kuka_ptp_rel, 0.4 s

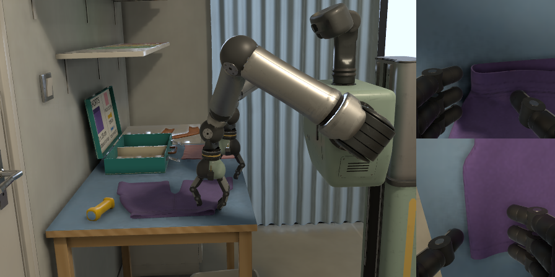R joints 135 70 -137 136 -76 4 151, 375 -340 816, 5 0 -100, 100 0 5, 44, tips 0 -32 145, 23 30 146, 0 30 147, -23 30 147. L joints 126 -9 -125 103 -44 24 16, 443 -79 815, 5 0 -100, 99 -9 5, 48, tips 0 34 145, 23 -31 146, 0 -31 146, -23 -31 146. Torso joints 588. Base. Camera 439 1238 1352, 0 -97 -24, -100 0 -3

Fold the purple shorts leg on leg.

R: PTP_REL {A1 -0.21, A2 -0.17, A3 -0.08, A4 -0.16, A5 0.23, A6 -0.14, A7 -0.03}
R: GRIP(48.7)
L: PTP_REL {A1 -0.26, A2 0.02, A3 0.00, A4 -0.05, A5 -0.12, A6 -0.19, A7 -0.10}
L: GRIP(48.5)
L: SET_thumb({thumb_x 0.0, thumb_y -0.9, thumb_z -0.2})
